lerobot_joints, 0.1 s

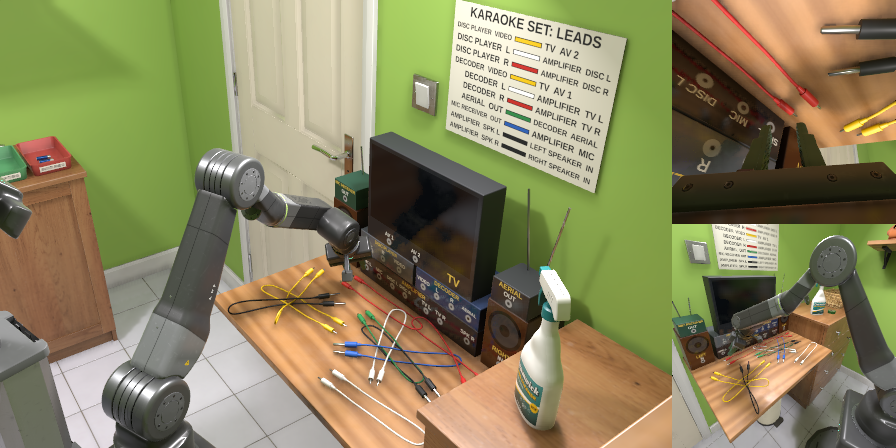R joints -8 46 72 17 28 -49, 745 62 866, 54 21 -82, -63 74 -23, 29. Torso joints 365. Base. Camera -393 -850 1822, 66 57 -49, 65 -76 -1
{"j1.pos": -7.9, "j2.pos": 46.2, "j3.pos": 72.0, "j4.pos": 16.6, "j5.pos": 28.2, "j6.pos": -48.7, "grip.pos": 26, "t1.pos": 364.8, "forward.pos": 0.0, "left.pos": 0.0, "turn_left.pos": 0.0}

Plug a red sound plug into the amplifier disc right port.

{"j1.pos": -7.2, "j2.pos": 49.2, "j3.pos": 69.4, "j4.pos": 21.4, "j5.pos": 28.3, "j6.pos": -56.7, "grip.pos": 26, "t1.pos": 364.8, "forward.pos": 0.0, "left.pos": -0.2, "turn_left.pos": 0.0}
